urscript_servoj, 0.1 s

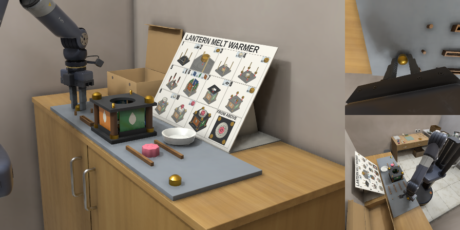R joints -33 43 83 -1 54 13, 466 260 28, 1 -1 -100, 34 -94 1, 31. Torso joints 530. Base. Camera -37 -1075 414, 53 80 -29, 84 -55 1
servoj([-0.5726, 0.7465, 1.4501, -0.0095, 0.9421, 0.2260])
rq_move(183)
set_torso([0.530])
set_base([0.000, 0.000, 0.0000])

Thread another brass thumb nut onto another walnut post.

rq_move(222)
set_base([0.000, 0.000, 0.0001])
